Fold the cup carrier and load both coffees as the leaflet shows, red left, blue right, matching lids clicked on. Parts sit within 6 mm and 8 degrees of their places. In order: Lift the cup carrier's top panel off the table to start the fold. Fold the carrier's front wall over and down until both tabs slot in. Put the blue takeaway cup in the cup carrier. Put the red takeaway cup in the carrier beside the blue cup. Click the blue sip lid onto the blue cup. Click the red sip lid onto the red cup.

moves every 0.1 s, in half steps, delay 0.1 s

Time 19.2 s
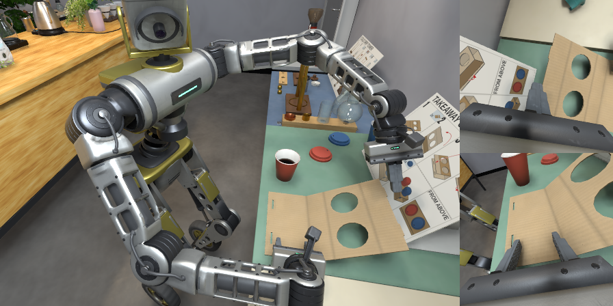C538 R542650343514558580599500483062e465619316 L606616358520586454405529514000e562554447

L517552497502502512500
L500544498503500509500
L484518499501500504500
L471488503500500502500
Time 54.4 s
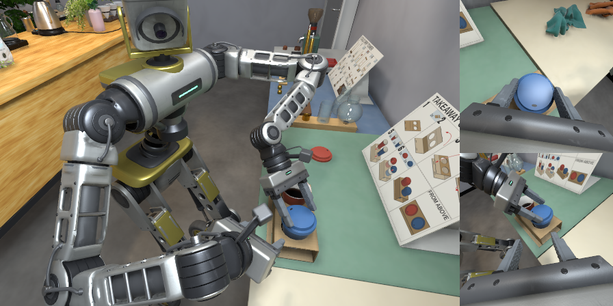C538 R520613326551559563577500437058e430616303 L545625345541571442418500442071e561567435

L500526502
L500526502
hold
hold
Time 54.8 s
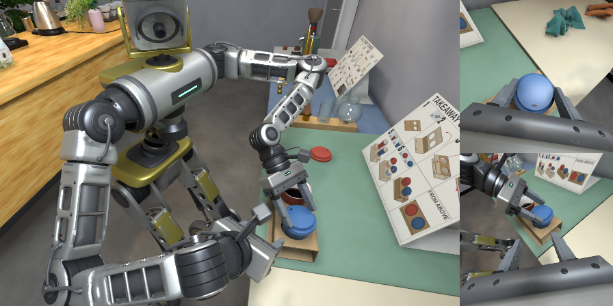C538 R520613326551559563577500437058e430616303 L545626345541570442418500442072e561568435

L500512502
L500502502505500505514
L500498502
L502490500
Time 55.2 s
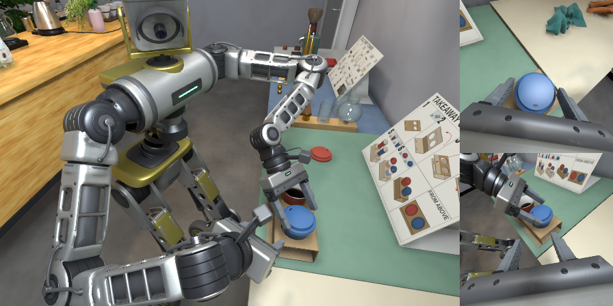C538 R520613326551559563577500437058e430616303 L545626345540572443418500442086e561568435

L500486502
L499480506
L501472518500498500500
L510468538500498500503e508476540
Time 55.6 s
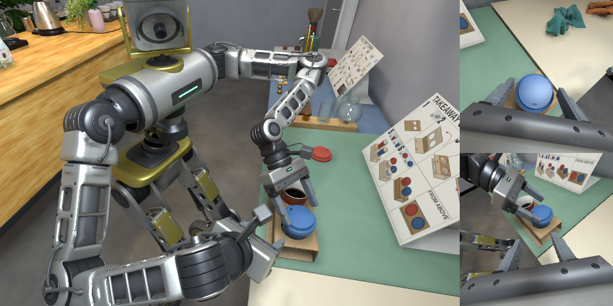C538 R520613326551559563577500437058e430616303 L545623346540572443418500442086e561566436

L524478565e511476571
L536494589500498500500e510490601
L542502602e503500620
L546508607500498500500e491504630
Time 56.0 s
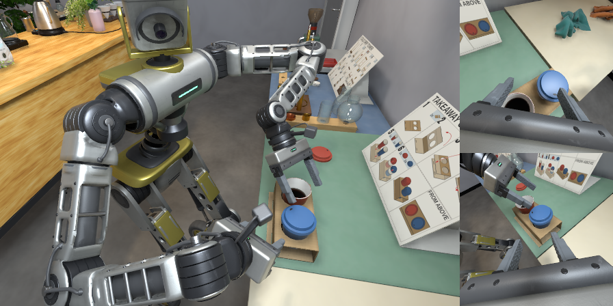C538 R520613326551559563577500437058e430616303 L550619362541572444419500441089e563562450

L548506607498496500500e479498634
L545510609
L545508609500498500500
L547510609
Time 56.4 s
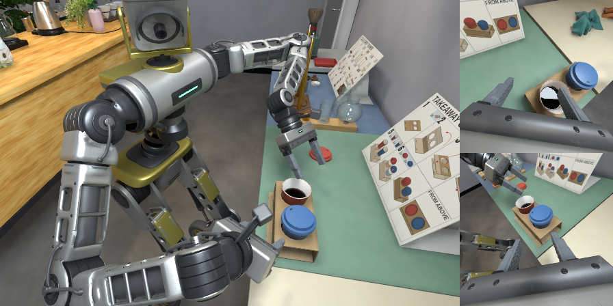C538 R520613326551559563577500437058e430616303 L560621385542571444420499440089e559563479

L548512607500496500500
L546518607
L544526604500496500500
L546534605
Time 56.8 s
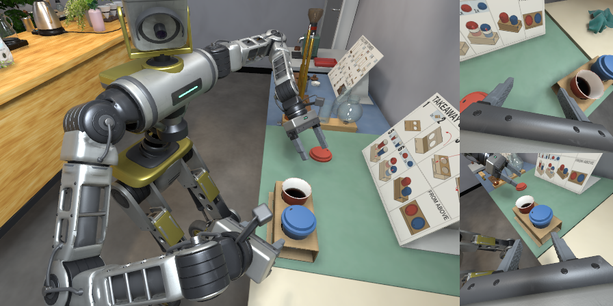C538 R520613326551559563577500437058e430616303 L570624408543571444421499438089e542566506

L544538602500498498500
L544540602500496498500
L543540600e436510530
L540536591500498500500
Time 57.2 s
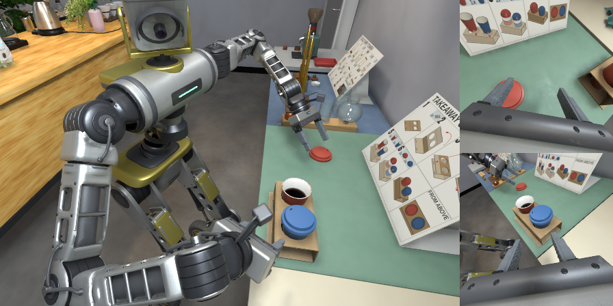C538 R520613326551559563577500437058e430616303 L580632430545571445423499436089e524569519

L532526568
L519516546
L509508522
hold
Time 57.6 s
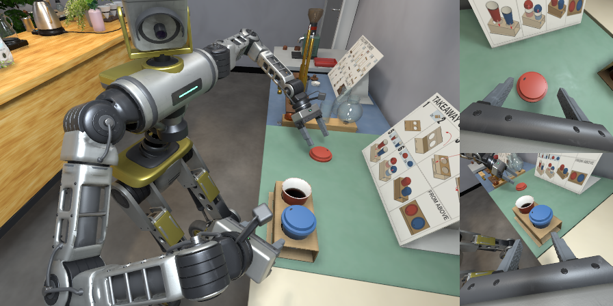C538 R520613326551559563577500437058e430616303 L586637444545570445423499436089e517569523

hold
hold
hold
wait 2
L498500498
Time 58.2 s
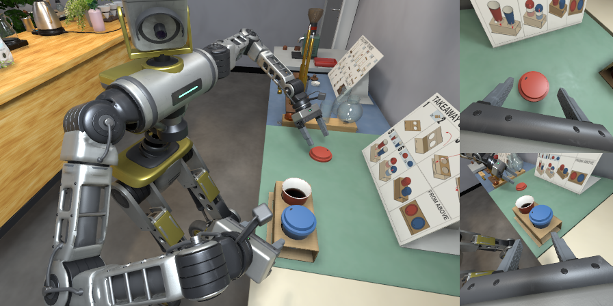C538 R520613326551559563577500437058e430616303 L586637444545571445423499436089e517569523

hold
hold
hold
L502506498
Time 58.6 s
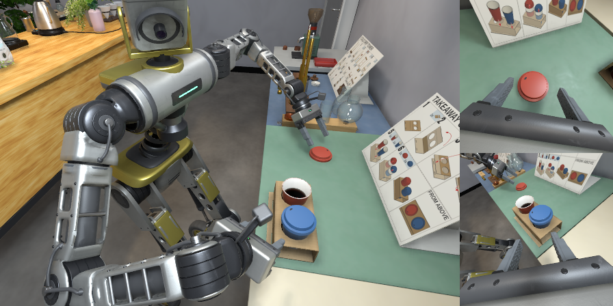C538 R520613326551559563577500437058e430616303 L585637443545571445423499436089e517569523

L507514495
L510524489500498500500
L514532486
L517536484
